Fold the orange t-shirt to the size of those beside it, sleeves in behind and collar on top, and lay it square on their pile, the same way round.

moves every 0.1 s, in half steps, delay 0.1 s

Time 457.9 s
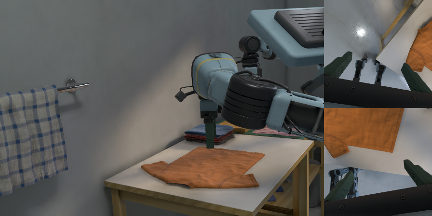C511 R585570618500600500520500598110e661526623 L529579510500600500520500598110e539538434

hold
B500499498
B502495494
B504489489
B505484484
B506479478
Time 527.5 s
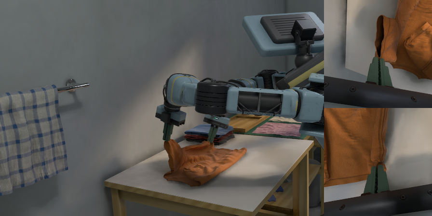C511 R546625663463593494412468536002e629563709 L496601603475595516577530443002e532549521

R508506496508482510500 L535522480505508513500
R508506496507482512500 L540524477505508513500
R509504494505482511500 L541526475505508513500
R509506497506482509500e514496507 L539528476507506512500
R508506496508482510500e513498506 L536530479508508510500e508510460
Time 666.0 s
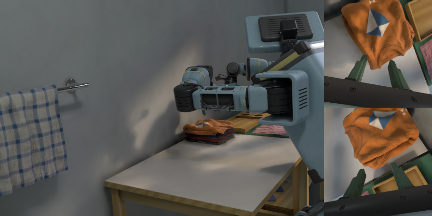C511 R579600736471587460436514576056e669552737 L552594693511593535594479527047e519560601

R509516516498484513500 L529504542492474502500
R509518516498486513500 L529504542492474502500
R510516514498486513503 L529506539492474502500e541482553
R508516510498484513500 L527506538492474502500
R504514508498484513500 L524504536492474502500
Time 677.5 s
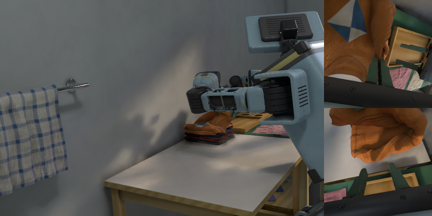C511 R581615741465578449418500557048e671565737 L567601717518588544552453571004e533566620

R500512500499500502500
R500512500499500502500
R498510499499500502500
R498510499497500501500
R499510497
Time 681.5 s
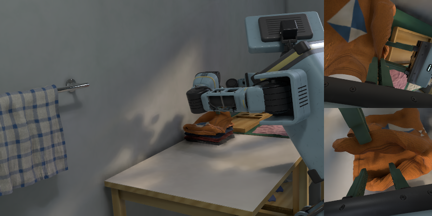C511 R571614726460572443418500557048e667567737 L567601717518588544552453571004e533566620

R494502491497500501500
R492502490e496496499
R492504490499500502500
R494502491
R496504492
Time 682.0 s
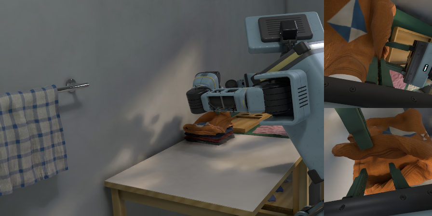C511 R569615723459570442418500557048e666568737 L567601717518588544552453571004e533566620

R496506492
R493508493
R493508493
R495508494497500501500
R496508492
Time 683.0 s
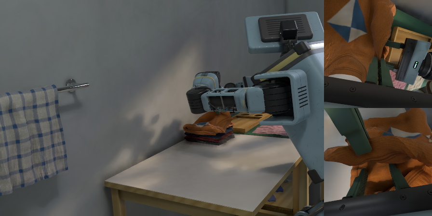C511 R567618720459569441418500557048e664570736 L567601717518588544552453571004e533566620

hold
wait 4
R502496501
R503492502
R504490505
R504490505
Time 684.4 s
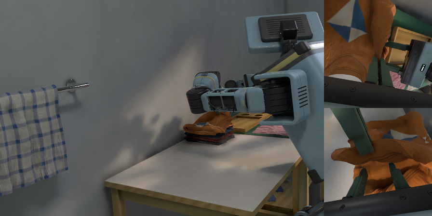C511 R568614722459570442418500557048e665568736 L567601717518588544552453571004e533566620

R507494507
R506492509
R506494509
R506496509
R506498509501500498500
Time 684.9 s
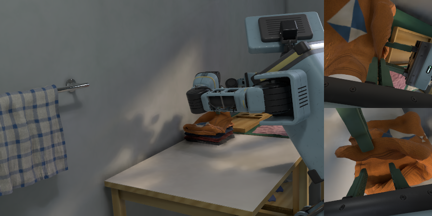C511 R569613724459570442418500557048e666567737 L567601717518588544552453571004e533566620

R506498509e502488501
R506500509
R508500510
R508500510501500498500
R506500509
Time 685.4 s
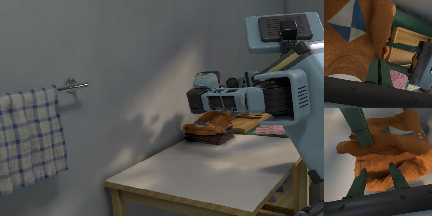C511 R571612726460571442418500557048e667566737 L567601717518588544552453571004e533566620

R506500509
R508500510503500499500
R508500510
R508500510
R508500510501500498500
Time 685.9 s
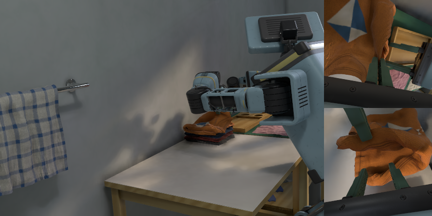C511 R573612729461572443418500557048e668566737 L567601717518588544552453571004e533566620

R506500509
R506500509
R506500509
R506500509501500498500
R506500509
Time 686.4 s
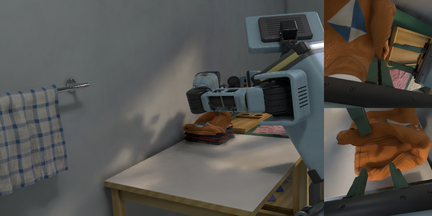C511 R575612732461573444418500557048e669566737 L567601717518588544552453571004e533566620

R508500510
R508502510
R508502510503500499500
R505502511
R505500511
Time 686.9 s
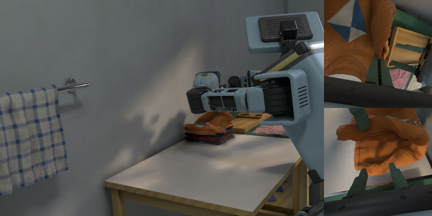C511 R577612734462574445418500557048e670565737 L567601718518588544552453571004e533566620

R506502509501500498500
R507504507
R507506507
R504510508501500498500
R504510508
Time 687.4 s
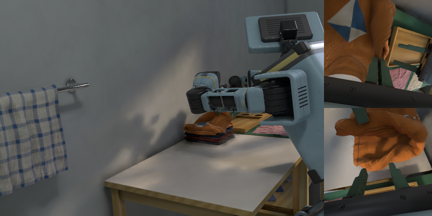C511 R578613737462575445418500557048e670566737 L567601717518588544552453571004e533566620

R504510505503500499500
R505508506
R504510505
R504510505
R501512503501500498500
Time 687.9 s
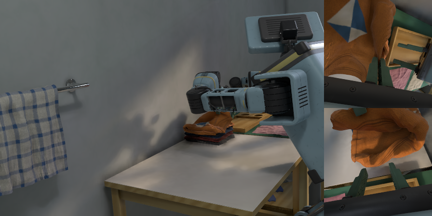C511 R579616738463576446418500557048e671567737 L567601717518588544552453571004e533566620

R501510503
R502512501e497496501
R502512501
R500510500
R500512500
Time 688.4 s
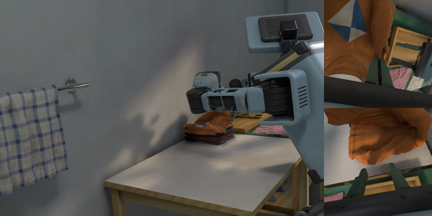C511 R580619739463576447418500557048e670567737 L567601717518588544552453571004e533566620

R500512500
R498512499
R497510498
R498510496499500502500
R498510496
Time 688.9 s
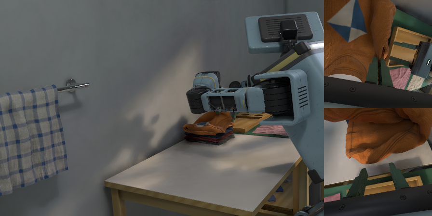C511 R579622739463576447418500557048e670569737 L567601717518588544552453571004e533566620

R496510495
R493504493499500502500
R492500490497500501500
R495496489
R494496491
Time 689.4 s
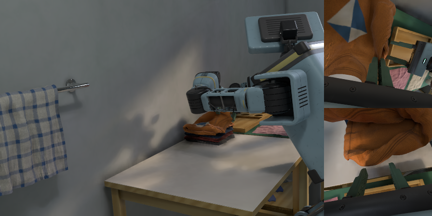C511 R578624737463575445418500557048e669570737 L567601717518588544552453571004e533566620

R494496491
R492496490499500502500
R494496491
R494496491
R494494491
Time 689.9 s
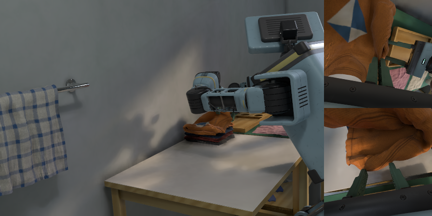C511 R577623734462574445418500557048e669570737 L567601717518588544552453571004e533566620

R494492491499500502500
R495492494
R496492495
R497490493
R496490492497500501500
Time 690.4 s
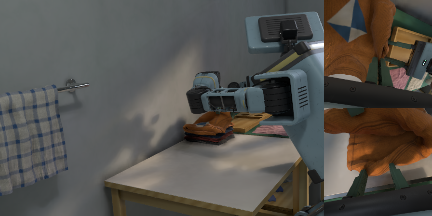C511 R575620732461574445418500557048e669569737 L567601718518588544552453571004e533566620

R495492494
R495492494
R495492494499500502500
R496492492
R494494491499500502500
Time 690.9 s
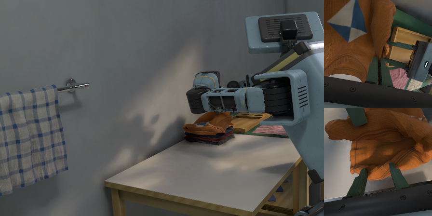C511 R574618731461573444418500557048e668569737 L567601717518588544552453571004e533566620

R493492493499500502500
R494494491
R494494491497500501500e498494499
R494494491e498494499
R496494492499500502500e497496501
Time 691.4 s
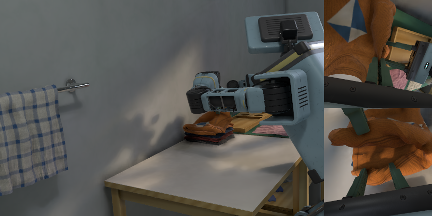C511 R572617728460572443418500557048e668568737 L567601717518588544552453571004e533566620

R497498493
R498498499
hold
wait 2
R500498500500500500497
R503494502501500498509
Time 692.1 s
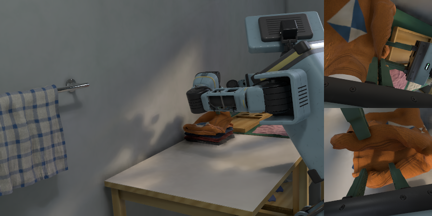C511 R572616727460571442418500557048e667568737 L567601717518588544552453571004e533566620

R505492503502500497508
R507492505
R505492506504500498500
R505492506504500498500
R505492506504500498500
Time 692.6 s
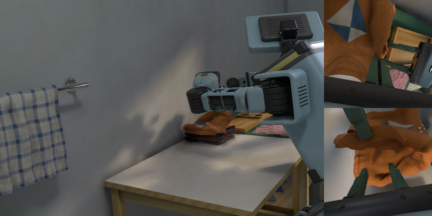C511 R573613728461573444418500557046e668566737 L567601717518588544552453571004e533566620

R507494507505500496500
R507494507505500496500
R507496507505500496500
R508496510505500496500
R508498510504500498500
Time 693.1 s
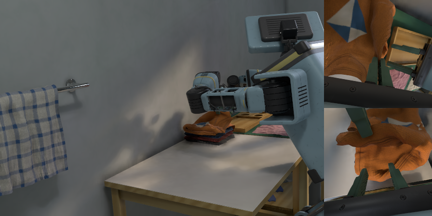C511 R575612730463577447418500557046e669564737 L567601717518588544552453571004e533566620

R508498510504500498500
R508500510505500496500
R506502509505500496500
R508502510505500496500
R508502510506500495500
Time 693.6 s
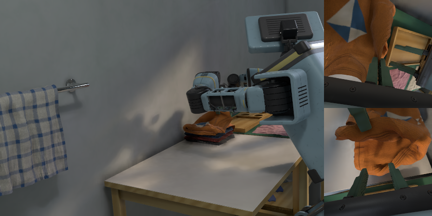C511 R577612733466580451418500557046e669563737 L567601717518588544552453571004e533566620

R508504510505500496500
R506506509505500496500
R508508510505500496500
R506506509505500496500
R506506509504500498500
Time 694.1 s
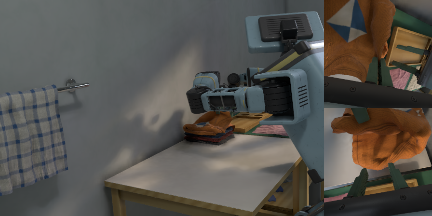C511 R579613736469583455418500557046e669562737 L567601717518588544552453571004e533566620

R506506509504500498500e500492500
R506508509505500496500
R504508508505500496500
R504510508505500496500
R504510508505500496500
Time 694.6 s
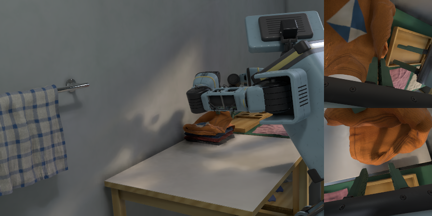C511 R580616738472586459418500557046e669561737 L567601717518588544552453571004e533566620

R505510506507500497500
R504510505507500497500
R502510504504500498500
R500512500504500498500
R500514500505500496500
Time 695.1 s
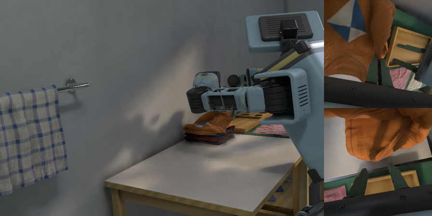C511 R581619739474589463418499557046e669561737 L567601717518588544552453571004e533566620

R500512500
R500512500502500497500
R500512500
R500512500503500499500
R500512500503500499500
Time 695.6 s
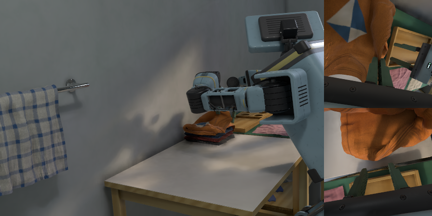C511 R581622739476591465418500557046e668562737 L567601717518588544552453571004e533566620

R501512498
R500512500501500498500
R500512500502500497500
R498512499504500498500
R498512499
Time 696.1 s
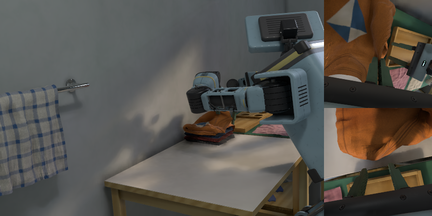C511 R581625739477592467418500557046e667563737 L567601717518588544552453571004e533566620

R498512499501500498500
R500512500502500497500
R501512498504500498500
R499510497e497494501
R498510496504500498500
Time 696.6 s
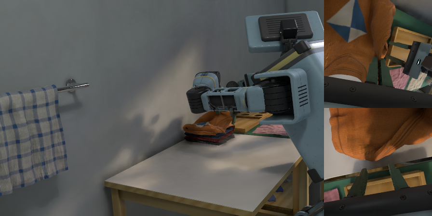C511 R581628739478593469418500557046e666563737 L567601717518588544552453571004e533566620

R495506494504500498500
R493504493
R494502491501500498500
R494502491
R494502491
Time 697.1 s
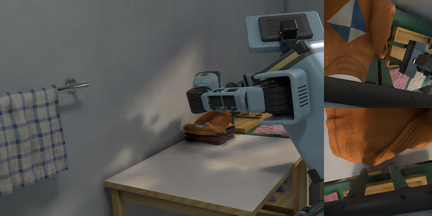C511 R579629737480594471418500557046e664562737 L567601717518588544552453571004e533566620

R494502491
R494502491
R492500490
R492500490
R494498491500500500497
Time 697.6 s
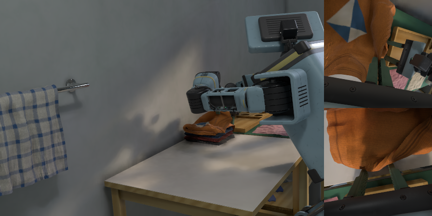C511 R578630735480594471418500557046e663563736 L567601717518588544552453571004e533566620

R494496491
R495492494
R496490495
R498490496499500502500
R498490496
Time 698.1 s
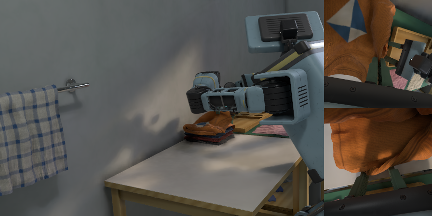C511 R576628733480594471418500557043e662562736 L567601717518588544552453571004e533566620

R498488496
R498488496
R498488496497500501500
R498490499
R498490499499500502500
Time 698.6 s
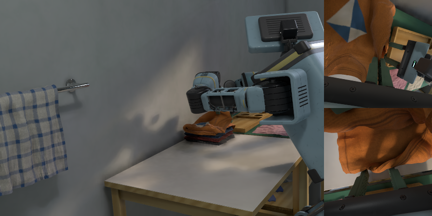C511 R576625732479593470418500557043e663561736 L567601717518588544552453571004e533566620

R498488496499500502500
R496488495496500502500
R496488495496500502500
R496490495496500502500
R496490495495500504500
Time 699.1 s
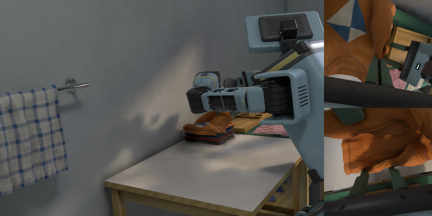C511 R575622730477592467418500557043e663561736 L567601718518588544552453571004e533566620

R496490495495500504500
R496488495495500504500
R496488492494500505500
R496490492494500505500e499496502
R496490492492500504500
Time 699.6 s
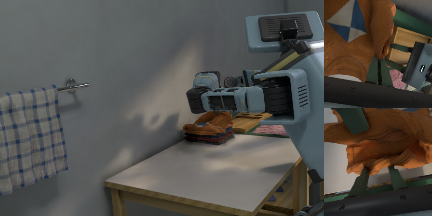C511 R574619729474589463418500557043e664561736 L567601717518588544552453571004e533566620

R493490493492500504500
R494494491492500504500
R492496490494500505500
R492496490493500507500
R493496488491500506500
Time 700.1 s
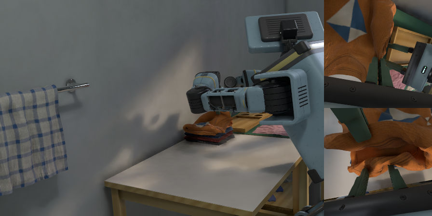C511 R572617727470585457418500557043e664562737 L567601717518588544552453571004e533566620

R492498490492500504500
R492500490495500504500
R492498490495500504500
R493498488494500505500
R494500491495500504500
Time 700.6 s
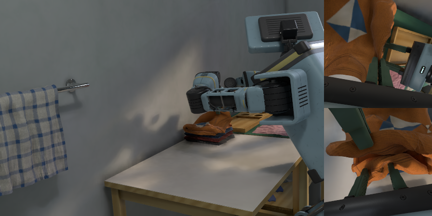C511 R570616724467581452418500557043e664564737 L567601717518588544552453571004e533566620

R494500491495500504500
R495500494496500502500
R499500497
hold
hold
R501496503499500502503
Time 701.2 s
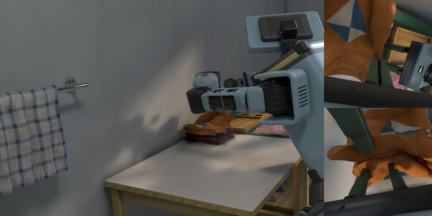C511 R569616722465579449418500557043e664565736 L567601717518588544552453571004e533566620

R501492506
R503488509496500502500
R507484512496500502500
R509484516496500502500
R512482518495500504500
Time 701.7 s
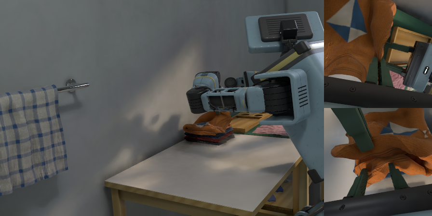C511 R570614724464577448418500557046e665565737 L567601717518588544552453571004e533566620

R512484518495500504500
R510484514495500504500
R506488509
R504490505e502490501
R501492503499500502500
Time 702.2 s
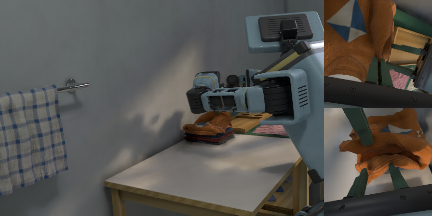C511 R573610728462574445418500557046e668564737 L567601717518588544552453571004e533566620

R502494501
R502498501
R500498500
hold
hold
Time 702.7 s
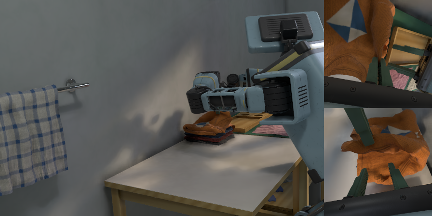C511 R573608728461573444418500557046e668564737 L567601717518588544552453571004e533566620

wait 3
R505500503501502498500
R510500510502506497500
R515500513504510498500
R518500512506512499500
R520500514507514497500
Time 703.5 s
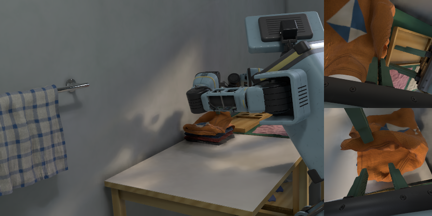C511 R575609730459575448421500561046e673563738 L567601717518588544552453571004e533566620

R520500514508514496497
R519500515508514496500
R521500515508514496500
R521502515508518496500
R521504515508522496500e537484499
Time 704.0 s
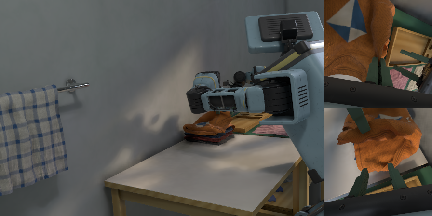C511 R580608734456579458429498570043e679561738 L567601717518588544552453571004e533566620

R521506512507522497500
R519506511507520497500
R518508510507520497497
R518510510507518497500
R514510507506516499500
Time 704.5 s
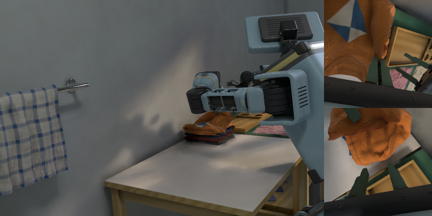C511 R585610737451583473444494583042e688559737 L567601717518588544552453571004e533566620

R511506505506514499500
R506504502
hold
hold
hold
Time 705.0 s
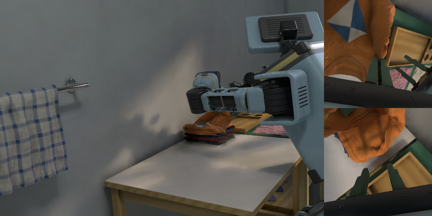C511 R588612738450584480452492587040e691558737 L567601717518588544552453571004e533566620

R501500498499502502500
R504500498
R504502498501504503500
R502500497501504503500
R502500497499504504500
R502500497501504506503
